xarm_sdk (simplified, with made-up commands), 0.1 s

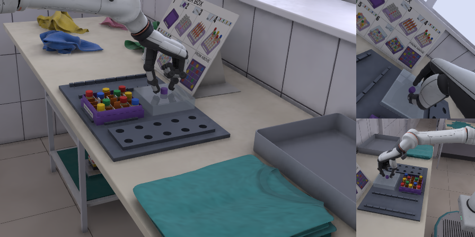R 743 76 931, 4 1 -100, 100 1 4, 15, tips 22 40 177, 22 91 179, 9 62 105, -14 57 93, -30 55 84. Base. Camera 138 -1096 1460, 44 79 -43, 88 -47 5
arm.set_servo_cartesian([743.3, 75.7, 931.3, 177.7, -0.5, 90.7])
arm.set_gripper_position(92)
arm.move_thumb(21.6, 40.4, 176.6)
arm.move_index(22.0, 90.8, 178.6)
arm.move_middle(8.9, 62.2, 105.4)
arm.move_ring(-14.0, 57.4, 93.5)
arm.move_little(-30.0, 55.2, 84.3)
base.move(0.0, 0.0, 0.0)

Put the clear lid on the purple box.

arm.set_servo_cartesian([743.1, 75.3, 927.4, 177.7, -0.5, 90.6])
arm.set_gripper_position(53)
arm.move_thumb(21.1, 44.4, 176.6)
arm.move_index(22.0, 83.8, 178.6)
arm.move_middle(8.7, 62.3, 105.5)
arm.move_ring(-14.1, 57.4, 93.4)
arm.move_little(-29.5, 55.2, 84.4)
base.move(0.1, 0.2, 0.0)
